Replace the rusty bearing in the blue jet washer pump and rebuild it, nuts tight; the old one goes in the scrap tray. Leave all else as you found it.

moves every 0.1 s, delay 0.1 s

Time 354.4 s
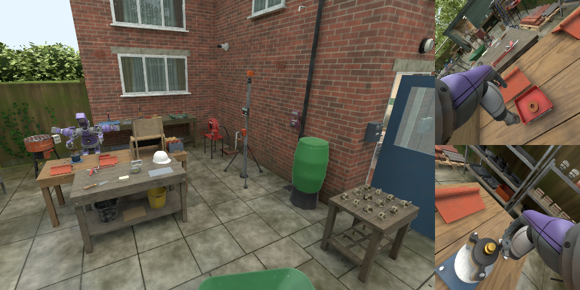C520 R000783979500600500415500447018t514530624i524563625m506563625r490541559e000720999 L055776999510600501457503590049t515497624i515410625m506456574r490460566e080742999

R499500500500549500500t500499500i501500500m500501500e529489505
R500500500500509500500t500499500i500501500m500502500
R500500500500468500500t500499500i500502500m500502500
R499500501500447500500t500498500i500503500m500503500
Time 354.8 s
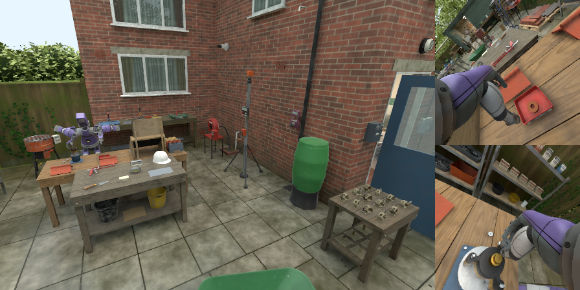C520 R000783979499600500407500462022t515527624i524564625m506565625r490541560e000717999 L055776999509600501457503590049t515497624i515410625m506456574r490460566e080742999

R499500501500444500500t500497500i500504500m500504500
R500500500500443499500t500497500i500502500m500503500
R501500500500444499500i500501500r500500502e448522500
R501500501500443500500t500499500i500501500r500500504e443536500
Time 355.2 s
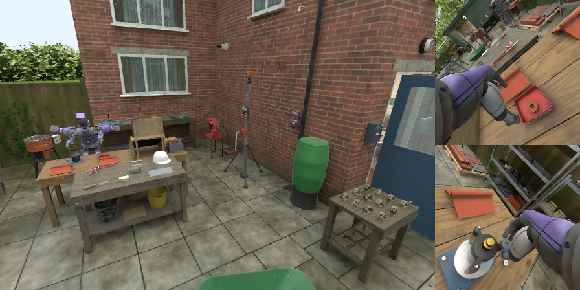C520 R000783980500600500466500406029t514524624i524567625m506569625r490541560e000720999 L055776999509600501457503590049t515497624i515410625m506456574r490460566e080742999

R499500500500445500500t501504500i499498500m501497500r500500506
R499500499500445500500t501506500i499496500m501495500
R500499500500448499500
R500500499500467499500t500505500i500496500m500495500
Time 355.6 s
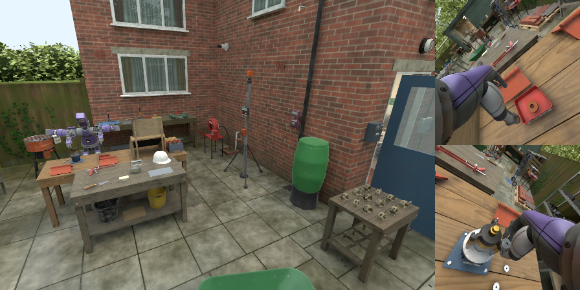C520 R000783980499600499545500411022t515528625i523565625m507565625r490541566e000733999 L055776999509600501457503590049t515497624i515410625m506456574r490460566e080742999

R499500499500488499500t500503499i500499500m500499499
Rt500509497i500497499m499497498r500500498
Rt500516495i499495498m499495497r500500497
R500500499501505500500t500512496m500495498
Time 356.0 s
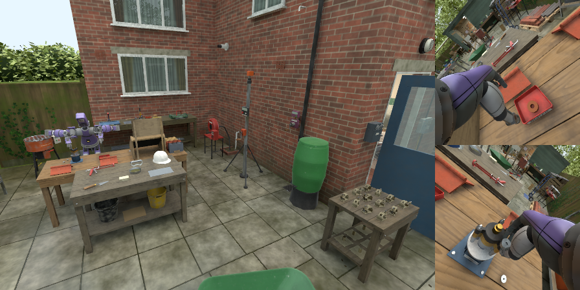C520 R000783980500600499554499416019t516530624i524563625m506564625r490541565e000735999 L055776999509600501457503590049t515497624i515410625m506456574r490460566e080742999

R500500499501524500500t500513497r500500497
R501500499500544500500t501514496i499494498m500494498r500500497e535482485
R501500499500554500500t500512497i499495499m500495499
R500500499500557500500t501514496i499494499m499494498r500500497e554479485
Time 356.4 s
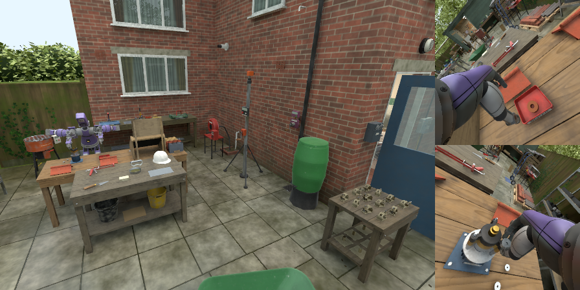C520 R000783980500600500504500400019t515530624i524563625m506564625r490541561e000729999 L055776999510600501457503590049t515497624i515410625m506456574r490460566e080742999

R500500499500558501500t501516495i499494498
R500500499500557501500t502517495i499493498m500493497r500501497e553488491
R500501500500556501500r500501497e548483498
R499500500500558501500t502513497i499495499m500495499r500500499e545480503
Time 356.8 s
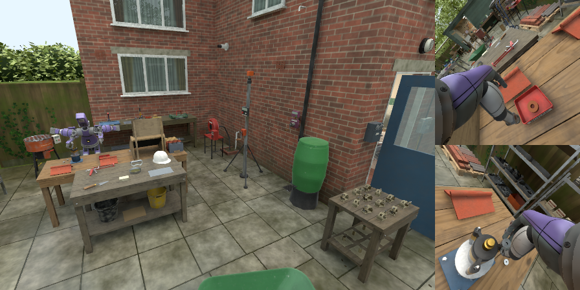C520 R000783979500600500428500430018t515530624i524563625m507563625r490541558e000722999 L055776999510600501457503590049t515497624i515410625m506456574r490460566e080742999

R499500500500557501500t500504499i500498500m499498500r500499501e540482506
R500500500500549500500t499500500i500501500m499501500r500499502
R500500500500509500500t500499500i500501500m500501500e506496502
R499501500500468500500t500498500i500502500m500502500
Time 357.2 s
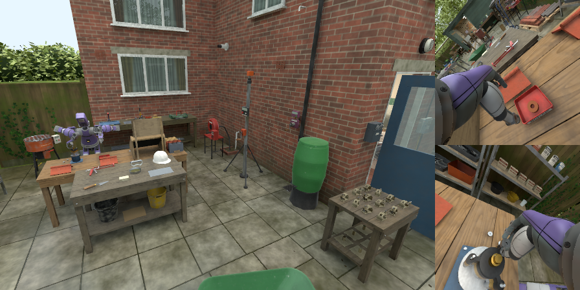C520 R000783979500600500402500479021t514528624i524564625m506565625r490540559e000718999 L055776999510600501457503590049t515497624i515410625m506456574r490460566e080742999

R499500501500448500500t500498500i500503500m500503500
R500500500500444500500t500498500
R500500500500443500500
R500500500500444499500t500504500i500497500m501497500r500500507e448520502
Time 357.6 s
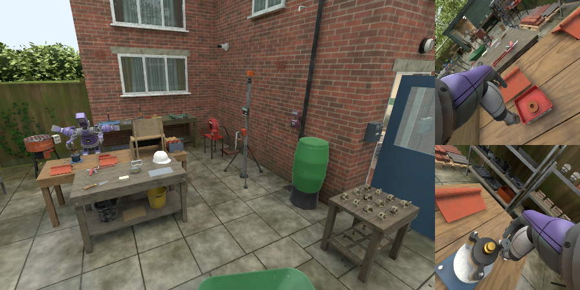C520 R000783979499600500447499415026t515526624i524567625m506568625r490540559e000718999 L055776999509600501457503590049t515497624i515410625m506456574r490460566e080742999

R500499501500444499500t500506500i500496500m501495500e443534502
R499500500500444500500t500506500i500496500
R499500499500444500500t500501500i499500500m500499500
R500500499500452499500t500508498i499497499m499498499e459520516
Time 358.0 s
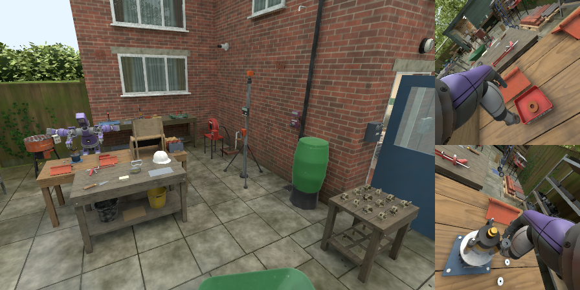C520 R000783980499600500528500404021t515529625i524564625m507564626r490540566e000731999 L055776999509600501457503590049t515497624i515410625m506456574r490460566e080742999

R500500500500491499500t501514495i499494498m499495497r500500497
R500500499501531500500t501518494i499492498m500493497
R501501499501553500500t500514496i499493498m500495498r500500497e547478484
R501500499500557500500t500512496r500500497
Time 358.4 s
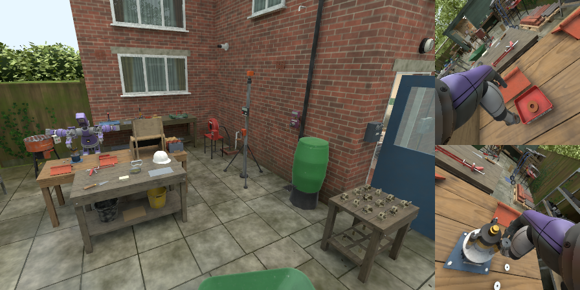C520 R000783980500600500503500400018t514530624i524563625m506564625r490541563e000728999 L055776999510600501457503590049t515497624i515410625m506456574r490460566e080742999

R500500499500556500500t502514496m500494498e555482489
R500500499500557501500t503516495i499493498m500493498r500500497e553486492
R500500499500557501500t503518495r500500497e548491495
R500500500500556501500t502513496i499495498m500495498r500500498e544487501
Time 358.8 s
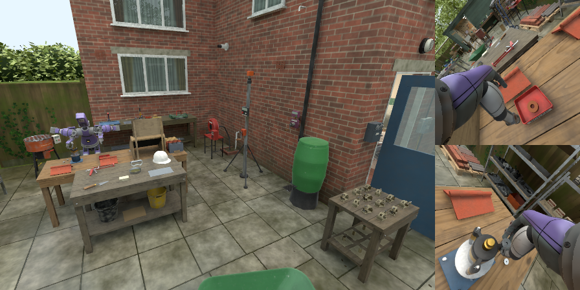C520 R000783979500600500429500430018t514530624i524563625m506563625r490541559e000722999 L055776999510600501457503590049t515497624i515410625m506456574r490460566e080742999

R499500500500557501500t501504499i500498499m500498499r500500501e541483506
R499500500500549501500t500499500i500501500m500501500r500500502e530487506
R500499500500510500500t500499500i500502500m500502500
R500500500500469500500t500498500i499502500m500502500
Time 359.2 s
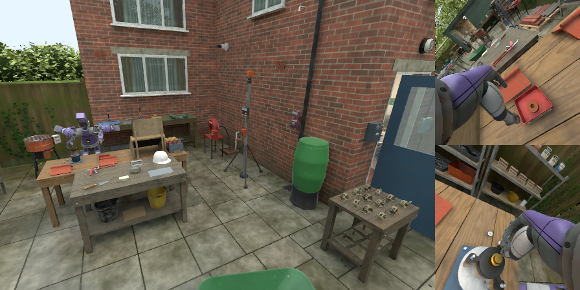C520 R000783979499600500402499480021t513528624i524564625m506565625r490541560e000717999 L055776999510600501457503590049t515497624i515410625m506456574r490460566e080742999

R499500500500447500500t500498500i500502500m500502500
R500500500500443500500t500497500i500503500m500503500
R500500500500443500500m500502500
R500500501500444500500r500500501e448523500
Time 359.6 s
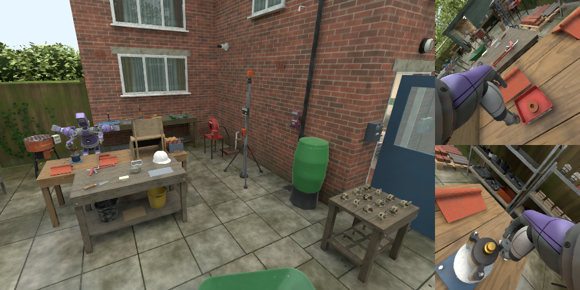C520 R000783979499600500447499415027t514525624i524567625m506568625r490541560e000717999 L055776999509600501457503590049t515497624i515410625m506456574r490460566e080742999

R500500501501445500500t501499500r500500503e443536500
R499500500501445499500t501504500i500499500m500498500r500500505
R499500499500444499500t501506500i500497500m500496500
R499500500499448499500m500496500r500500503
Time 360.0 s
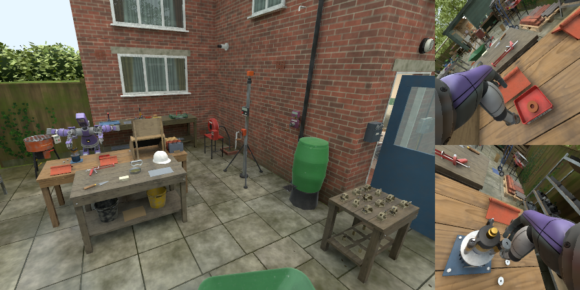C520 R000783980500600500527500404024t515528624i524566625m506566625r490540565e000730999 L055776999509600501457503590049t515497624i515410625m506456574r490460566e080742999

R500500500499467499500t501500500i500497501m500496500
R500500499t500499500i500497501m500501500
R501500499501498500500t500505499i499500500m500499500
Rt500513497i499498499m500497499r500500498
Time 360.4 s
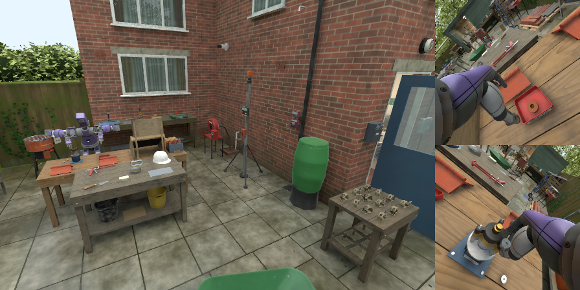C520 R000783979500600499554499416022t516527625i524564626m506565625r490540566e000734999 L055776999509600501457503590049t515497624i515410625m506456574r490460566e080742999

Rt501517496i499496498m500493498r500500497
R500500499500504500500t501515496m500494498
R500501499501524500500t501515495i499495498m499494497r500500497e516488493
R500501499501545500500t501517495i499494498m499493497r500500497
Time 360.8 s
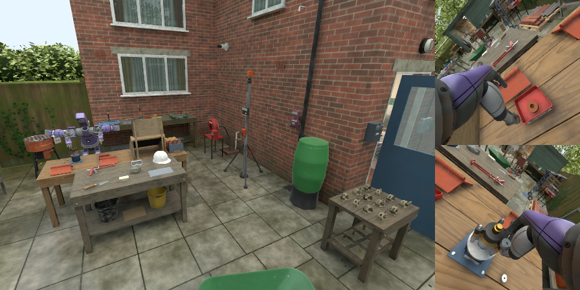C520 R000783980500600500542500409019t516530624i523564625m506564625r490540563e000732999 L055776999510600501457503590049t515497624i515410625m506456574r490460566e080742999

R500500499500554501500
R500500499500557501500r500500497e555480484
R500500499500557500500
R500500499499558501500
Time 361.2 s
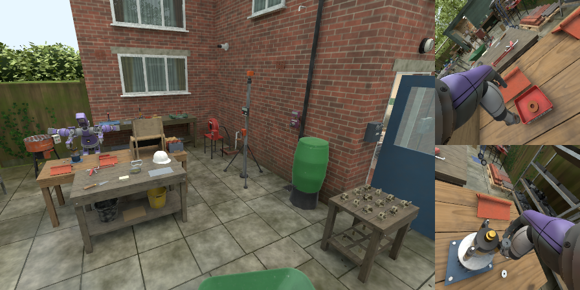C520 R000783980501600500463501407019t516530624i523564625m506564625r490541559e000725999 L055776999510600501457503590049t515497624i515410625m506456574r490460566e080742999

R500500499500557501500r500501497e549488496
R500500500500556501500t501513496i500496499m500495498r500501498e545479504
R499500500500557501500t500504499i500499500m500498500r500500501e541478508
R499500500500550501500t500499500i500501500m500501500e530489505
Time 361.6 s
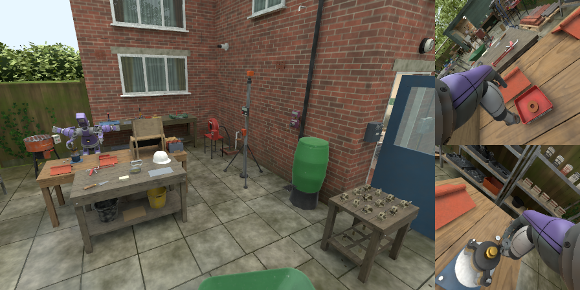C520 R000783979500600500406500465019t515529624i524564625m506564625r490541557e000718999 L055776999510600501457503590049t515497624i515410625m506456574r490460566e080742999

R499500500500511500500t500499500i500501500m500501500
R499500500500468500500t500499500i500502500m500502500e485493503
R499500500500447500500t500498500i500503500m500502500
R500500501500444500500t500498500i500502500m500502500
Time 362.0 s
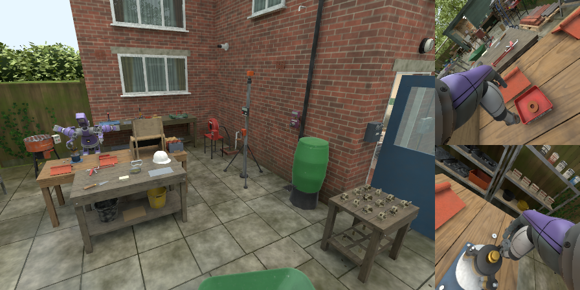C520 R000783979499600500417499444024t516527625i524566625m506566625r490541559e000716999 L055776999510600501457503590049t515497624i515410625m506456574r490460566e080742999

R501500500500444500500i499500500e455510501
R500500500500443499500t500504500i500499501m500498501r500499507e447524500
R500500501501444499500t500506500i500497501m500496501e443533502
R500500500500443500500t500506500i501496500m500495500
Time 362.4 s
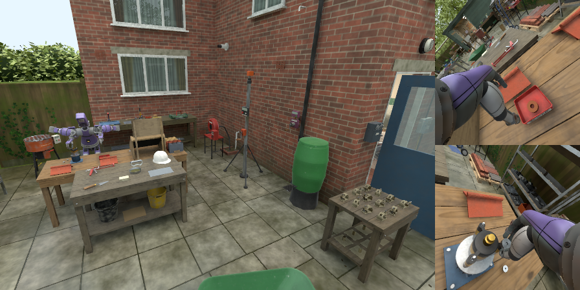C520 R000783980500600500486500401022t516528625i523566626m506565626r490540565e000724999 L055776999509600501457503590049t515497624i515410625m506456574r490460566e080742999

R499500499500444500500t499501499i500499499m500499499
R499500499500453499500t499508498i500497499m500497498r500501499
R500500500500490499500t500514495i499495498m500494497r500500497
R500500500500532499500t500518494i499492498m500492497
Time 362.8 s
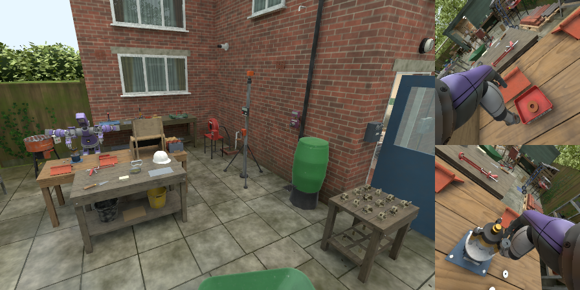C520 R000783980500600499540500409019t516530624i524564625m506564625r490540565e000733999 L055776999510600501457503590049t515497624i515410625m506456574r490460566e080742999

R501500499500553500500t500514496i499493498m500494498r500500497e547480483
R501500499500558500500t501512497i499494499r500500497
R500500499500557500500t502514496r500500497e555481489
R500500499500557501500t503516495i499494498m500493497r500500497
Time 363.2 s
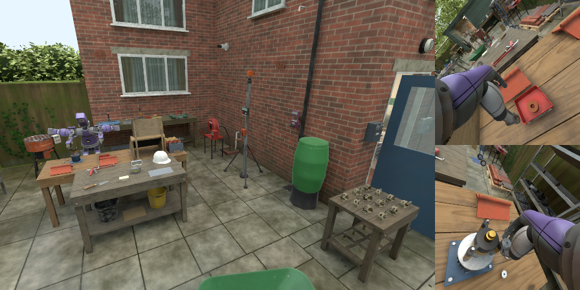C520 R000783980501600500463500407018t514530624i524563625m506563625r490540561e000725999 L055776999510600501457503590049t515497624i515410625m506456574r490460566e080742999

R500500499500557501500t503517495r500501497e550486497
R500500499500558501500t502513496i499495498m500495498r500500498e545483502
R499500500500558501500t501504499i500499500m500498500r500500501e540482506
R499500500500550500500t500499500i500501500m500501500e530487506
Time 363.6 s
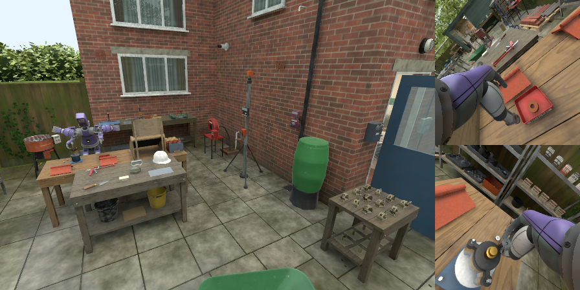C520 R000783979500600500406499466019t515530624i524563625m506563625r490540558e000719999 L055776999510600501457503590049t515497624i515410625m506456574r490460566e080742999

R500499500500510500500t500499500i500502500m500502500
R500500500500468500500t500498500i500502500m500502500e487491504
R499500500500447500500t500498500i500503500m500502500
R500500500501444500500t500497500i500503500m500503500
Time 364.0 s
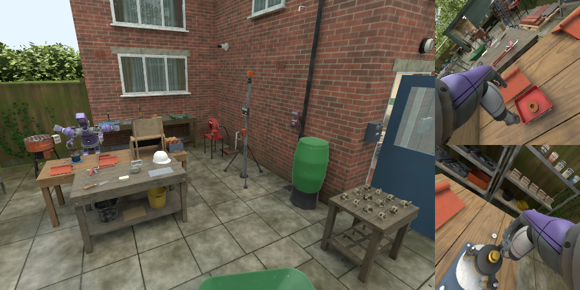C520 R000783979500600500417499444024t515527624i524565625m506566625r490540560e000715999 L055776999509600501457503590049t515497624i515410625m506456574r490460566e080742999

R500500500501444500500e454510501
R500500501500443500500i500502500r500500502e446527498
R500500501500444499500r500500504e442540499
R499500500500445499500t500504500i499499500m500498500r500500506
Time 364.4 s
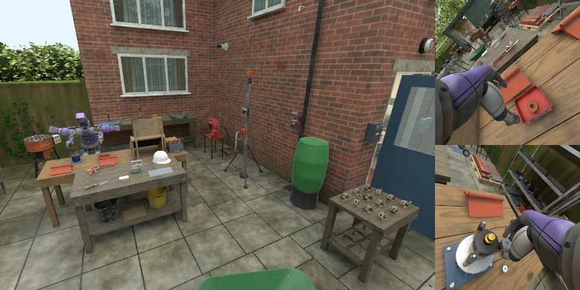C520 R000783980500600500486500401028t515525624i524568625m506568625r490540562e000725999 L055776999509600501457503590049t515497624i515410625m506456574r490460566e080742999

R499500499500444500500t500505500i499496500m500495500
R500500500500448500500t500505500
R500500499500467499500t500502500i500497500m500495500
R499500499500488499500t500499500i500496501m501500500
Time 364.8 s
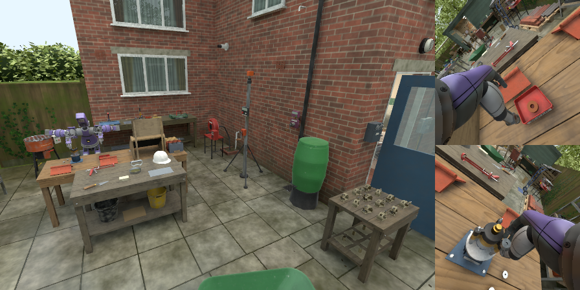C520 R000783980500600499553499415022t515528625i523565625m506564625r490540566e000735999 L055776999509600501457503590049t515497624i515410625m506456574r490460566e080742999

Rt500504499i500499500m500499499
Rt501511497i500497499m500497498r500500498
R500500500501504500500t501514496i499497498m499494498r500500497
R500500500501523500500
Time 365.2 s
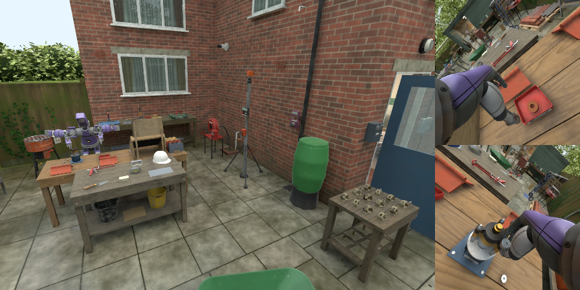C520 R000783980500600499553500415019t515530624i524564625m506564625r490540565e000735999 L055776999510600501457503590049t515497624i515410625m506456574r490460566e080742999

R501500499500545500500t501512497i499495498r500500497e535481485
R501500499500556500500r500500497
R501500499500556500500t501513497i499494499m500494498e553481484
R500500499500556501500t502516496i499494499m500493498r500500497
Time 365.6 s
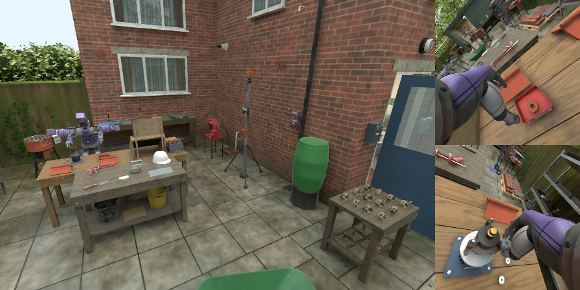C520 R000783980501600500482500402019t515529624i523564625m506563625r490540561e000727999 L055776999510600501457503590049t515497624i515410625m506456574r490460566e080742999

R500500500500556501500t502517495i499494498m500493497e553486492
R500501500500557501500r500501497e549478500
R500500500500556501500t502513496i499495498m500495498e545479504
R500500499500558501500t501504499i500498500m500498500r500500501e540484505
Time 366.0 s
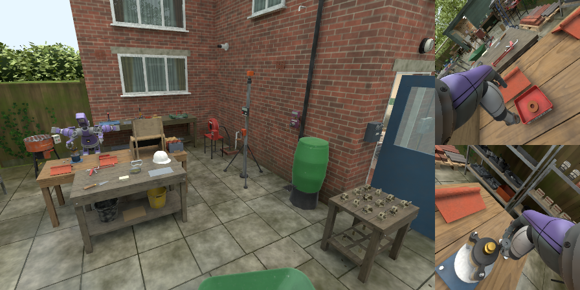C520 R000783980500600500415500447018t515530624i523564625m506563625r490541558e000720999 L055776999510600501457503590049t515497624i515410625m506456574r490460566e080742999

R500500499500549501500t500499500i500500501m500500501
R500500500500511500500t500499500i500501500m500501500
R500500500500468500500t500498500i500502500m500502500
R499500500500447500500t500498500i500503500m500502500
